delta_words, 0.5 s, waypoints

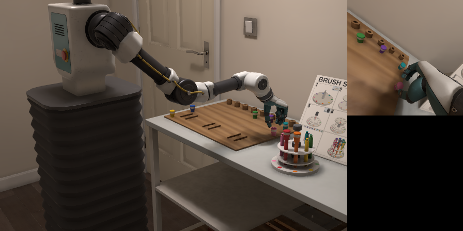R 393 629 1726, 3 100 2, 87 -4 50, 32, tips 14 23 124, 24 71 125, 6 71 125, -10 40 66, -21 39 60. Base. Camera 691, -1 32 95, 100 3 0

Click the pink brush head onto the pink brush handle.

R down 25 near 2 open 1t500500500i500500500m500500500r500500499l499501499 B500500500
